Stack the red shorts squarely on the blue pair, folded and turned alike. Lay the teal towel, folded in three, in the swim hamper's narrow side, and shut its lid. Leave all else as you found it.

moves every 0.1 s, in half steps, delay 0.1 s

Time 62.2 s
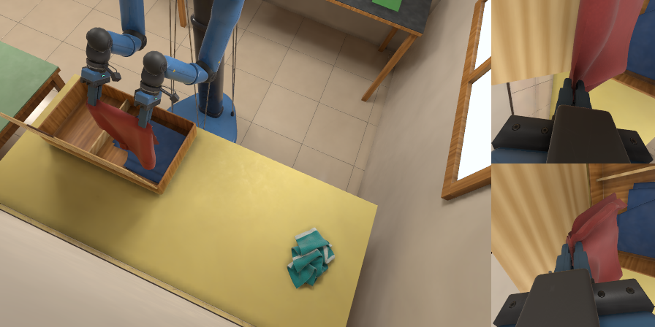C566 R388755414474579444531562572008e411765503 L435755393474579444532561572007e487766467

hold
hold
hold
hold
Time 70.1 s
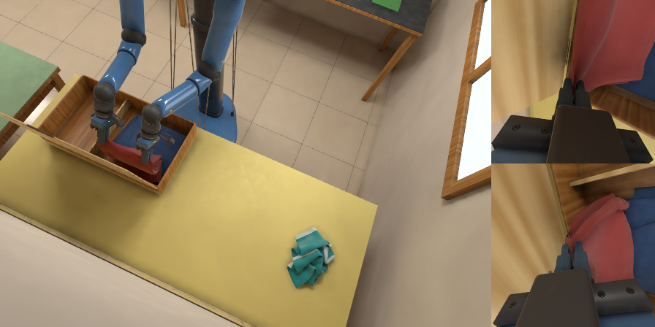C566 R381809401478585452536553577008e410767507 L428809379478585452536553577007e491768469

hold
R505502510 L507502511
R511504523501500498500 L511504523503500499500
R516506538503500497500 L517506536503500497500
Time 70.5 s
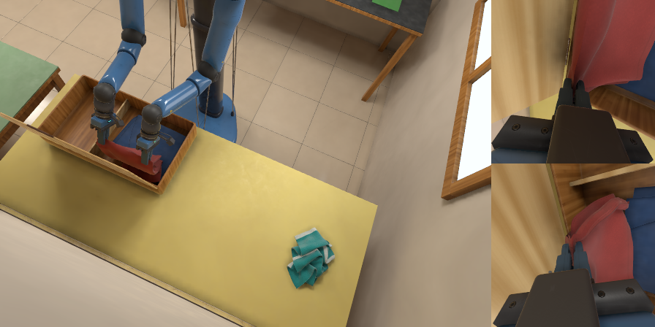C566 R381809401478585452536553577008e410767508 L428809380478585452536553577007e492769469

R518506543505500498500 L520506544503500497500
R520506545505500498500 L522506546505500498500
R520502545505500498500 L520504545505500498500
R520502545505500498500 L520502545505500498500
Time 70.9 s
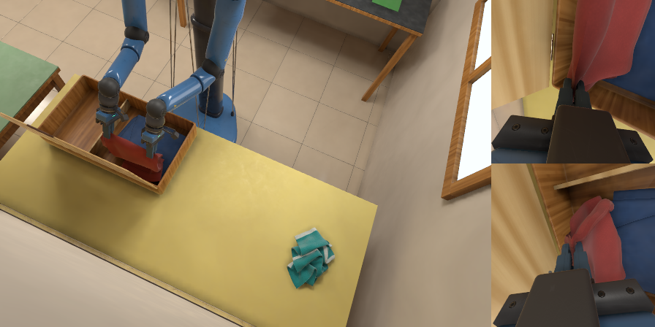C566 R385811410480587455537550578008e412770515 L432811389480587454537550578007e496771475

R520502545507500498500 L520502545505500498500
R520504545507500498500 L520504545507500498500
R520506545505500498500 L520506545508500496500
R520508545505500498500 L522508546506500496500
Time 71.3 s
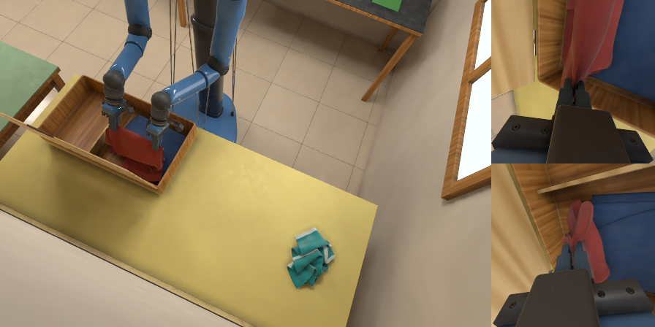C566 R390811420481589458538546581008e414773523 L437811399481589458538546580007e501773482

R520512545508500496500 L522512546506500496500
R520516545508500496500 L520516544508500496500
R520518544508500496500 L519520541508500496500
R519522541508500496500 L519522541508500496500
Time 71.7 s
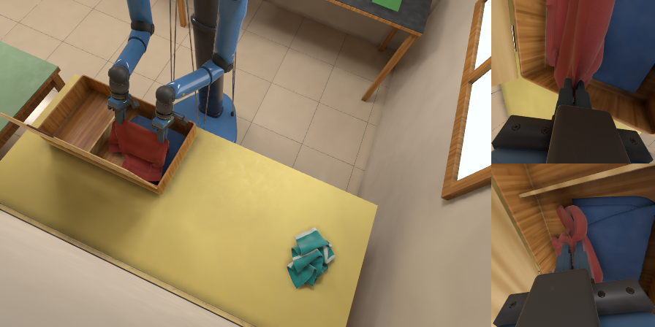C566 R395814430483591462539541583008e415774531 L441814409483591463539541582007e506774487

R517524540510500497500 L517522540510500497500
R517526540510500495500 L518524538510500495500
R515530540512500496500 L518530538511500493500
R515532535512500496500 L516534538513500494500
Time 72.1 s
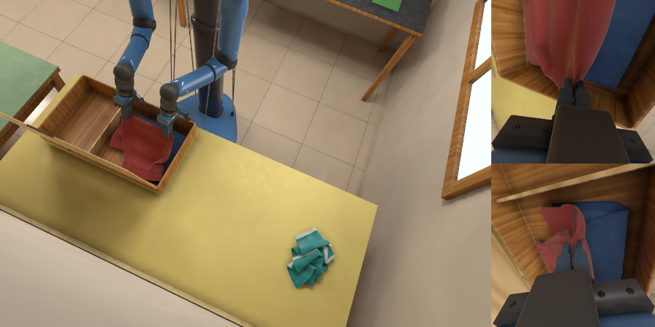C566 R399820440486594469540534585008e416775537 L445819418486594469540534585007e510775492

R515536535513500494500 L515536535512500496500
R514538531513500494500 L514538531512500496500
R513540528513500494500 L514540526513500494500
R512542526513500494500 L513542524513500494500
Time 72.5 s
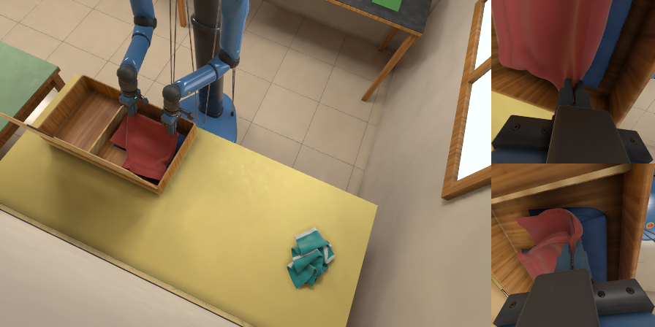C566 R402828447490597478541524588008e416775540 L449827425490597477541525588007e512775494

R509544522513502494500 L511544523513500494500
R507544517513500494500 L508546518513500494500
R506544513510500495500 L506544513512500496500
R504536508508500496500 L504534508508500496500
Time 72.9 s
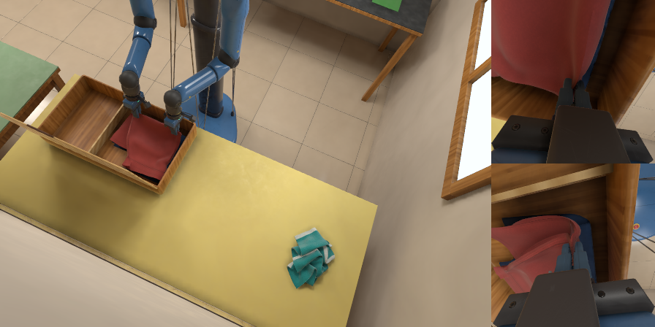C566 R404838452494599487542514590008e416775539 L451838430494599487542514590007e512775494

R502524505505500498500 L502524505506500496500
R501512503 L501512503
R501504503503500499500
L502502501
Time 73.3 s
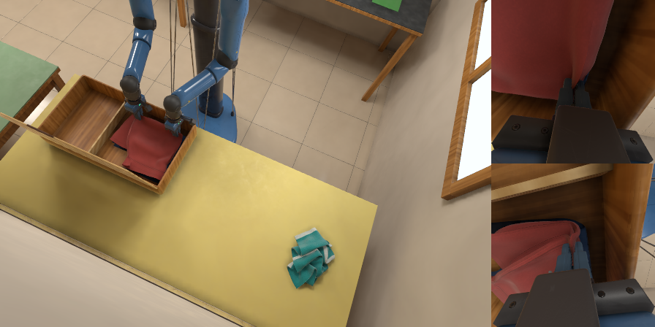C566 R405843453496600491542510590008e416775537 L452843431497600492542509590007e510775492

hold
hold
hold
hold
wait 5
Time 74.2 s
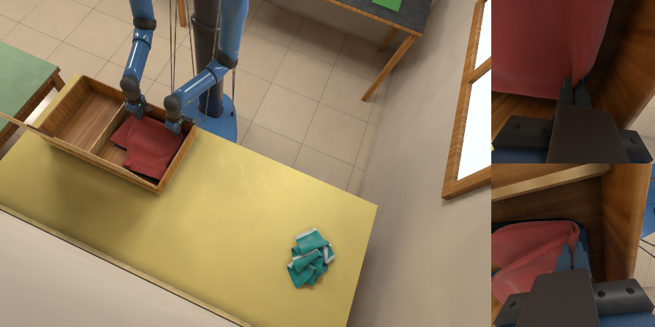C566 R405843453497600492542509590008e416775537 L452843431496600492542509590007e510775492

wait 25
R497504501500500500506 L500504500500500500507
hold
R499504502
hold
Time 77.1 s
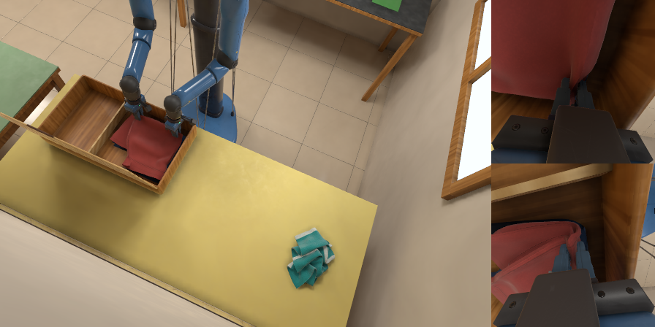C566 R405843453497600491543509590014e416775537 L452843432496600492542509590014e510775492

R500500500502500501514 L500500500500500500513
hold
R500500500
L500500500
hold
R500498500 L500498500
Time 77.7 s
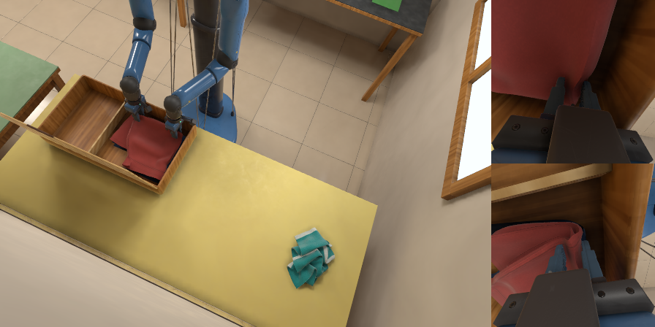C566 R405844453497600492542508590028e416775537 L452844432496600492542509590027e510775492

R500488500500500500505 L500488500500500500505
R499468497 L499468497
R499454496500500500507 L499454496500500500507
R498448495 L498448495
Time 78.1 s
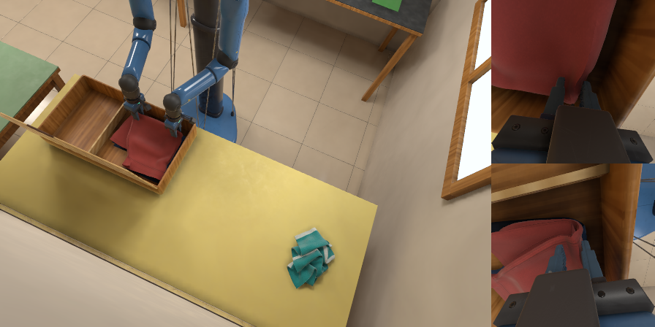C566 R405839453497600492542508590028e416775537 L452839431496600492542509590027e510775492

R495444492500500500521 L496446492501500498522
R490440480 L490440480
R488436470500500500516 L486436469500500500517
R486434467 L484434467
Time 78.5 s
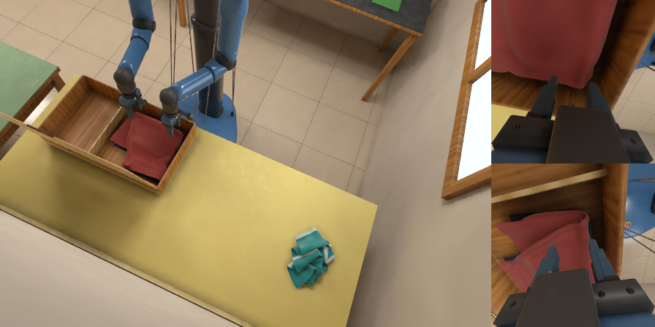C566 R403826450497600492542509590056e416775534 L450826428497600492542509590056e508775490

R486434467500500500516 L486434467500500500516
R486434469 L486434469
R488444474 L488444474
R494470487 L494470487
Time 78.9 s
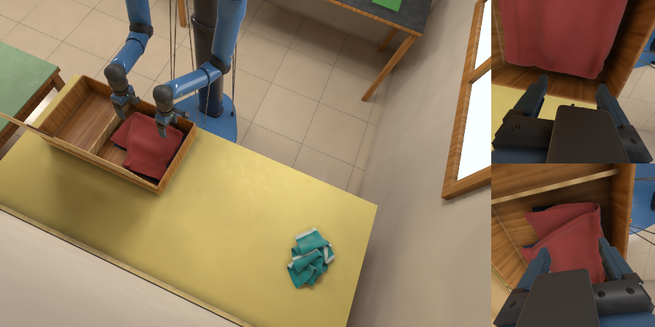C566 R400811443497600492542509590079e414773525 L447811421496600491542509590079e502774483

hold
hold
hold
hold
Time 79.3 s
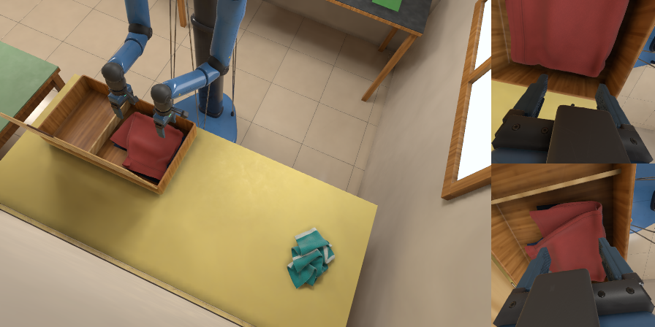C566 R400809442497600492542509590079e414773523 L446809420497600492542509590079e500773481

hold
R501502498
hold
hold
R502498501
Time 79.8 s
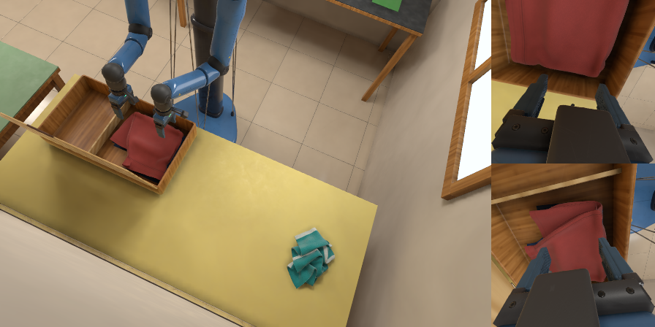C566 R400809442497600492542509590079e414772522 L446809420497600492542509590079e500773481

hold
B500501500
B500504500
R500500500 B500508501
B500513501
B501517501
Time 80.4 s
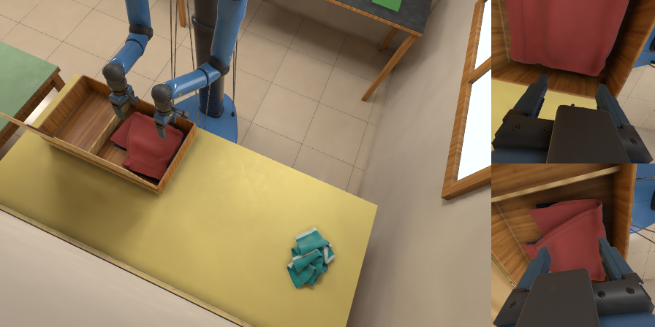C566 R401809441497600492542509590079e415772522 L448809419497600491542509590079e502773481

B501522501
B501526501
B501530501
B501534502
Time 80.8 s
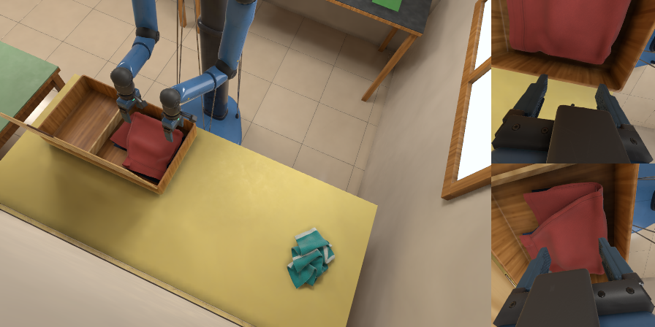C566 R410809436497600492542509590079e424772517 L457809415497600491542509590079e510773476

B501538502
B501542502
B501545502
B501548502
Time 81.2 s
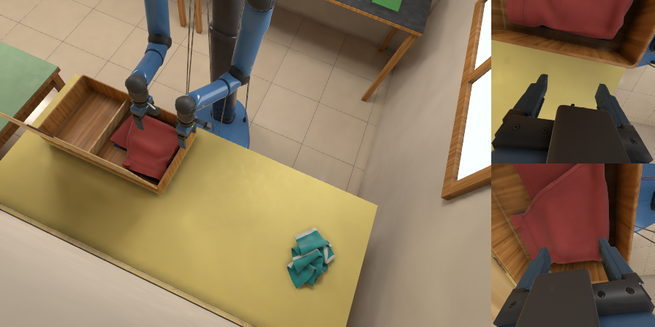C566 R425809428497600492542509591079e439772509 L472809407497600491541509591079e526773468

B501551502
B501554502
B502556503
B502558503
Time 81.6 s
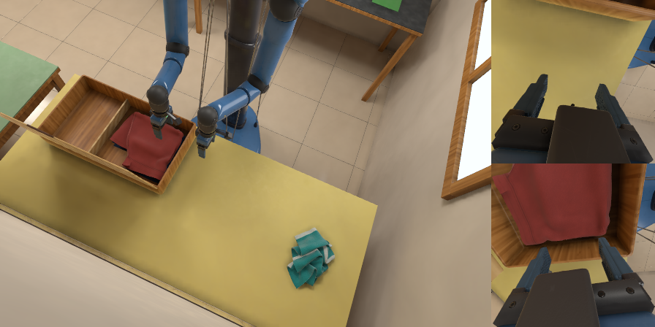C566 R446809417497600492541509591079e459772498 L493809396497600491541509591079e546773458

B501560503
B501561503
B502562503
B502563503
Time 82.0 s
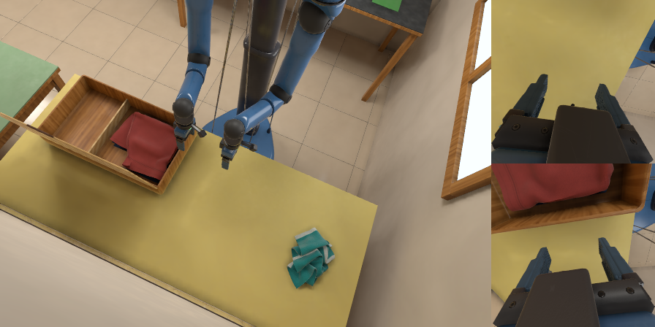C566 R471809404497600492540509591079e483772485 L518809383497600492540509591079e571773446

B502563503
B502562503
B501562502
B501562502
